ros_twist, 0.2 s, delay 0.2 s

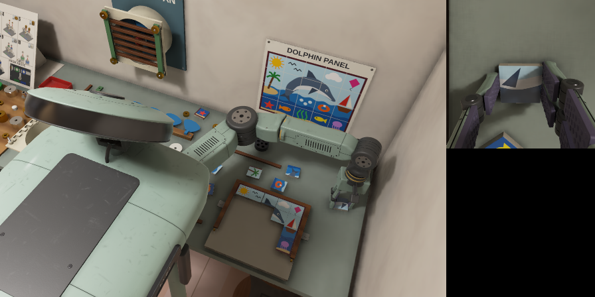R 557 -494 20, 0 0 -100, -20 98 0, 45. Base. Camera -219 -362 1040, 61 23 -76, 39 -92 4

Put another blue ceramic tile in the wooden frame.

twist: {linear: {x: 0.000, y: 0.000, z: 0.055}, angular: {x: 0.00, y: 0.00, z: 0.00}}
gripper: {position: 0.037}
cmd_vel: {linear: {x: 0.000, y: 0.000}, angular: {z: 0.00}}
